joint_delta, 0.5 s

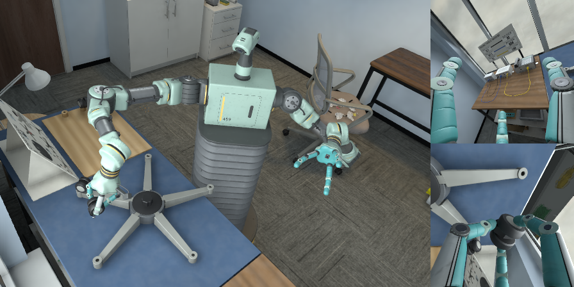R joints 106 62 -105 91 116 -109 125, 524 -487 182, 12 -27 -96, 45 -84 29, 39, tips 0 -20 145, 27 15 145, -29 15 146. L joints 24 54 7 144 -144 71 -85, 477 248 367, 88 -47 -8, -47 -88 -4, 142, tips 0 82 147, 71 -41 147, -71 -41 147. Torso joints 338. Base. Camera 1276 -218 1172, -74 9 -66, 1 99 12

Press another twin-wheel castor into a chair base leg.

R373430595346381678085485t500519490i466484481m534484481 L500500501500500500500500m500500500 B500500500
